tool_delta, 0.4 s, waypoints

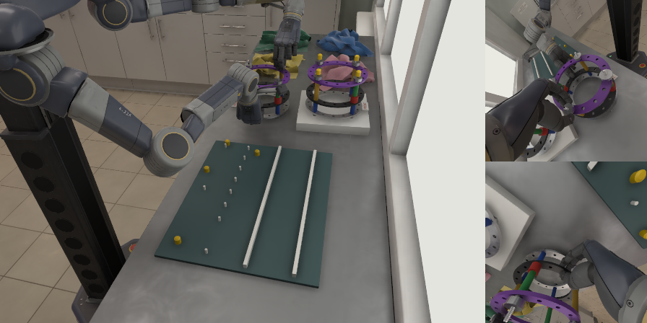R 28 589 1035, 19 31 93, -6 95 -30, 0, tips 15 39 123, 23 53 125, 6 52 126, -10 43 56, -22 42 51. L 109 502 1166, 0 100 0, 37 0 93, 20, tips 14 -29 124, 24 -64 126, 6 -65 126, -10 -42 58, -21 -41 53. Base. Camera 641, -3 62 79, 100 4 0

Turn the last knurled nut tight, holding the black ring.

R500500500500500500500t502525488i499491497m498476482r500499500l500500500 L500500490500500467515t500508500i500491500m500493500r500500502l500500502 B500500500
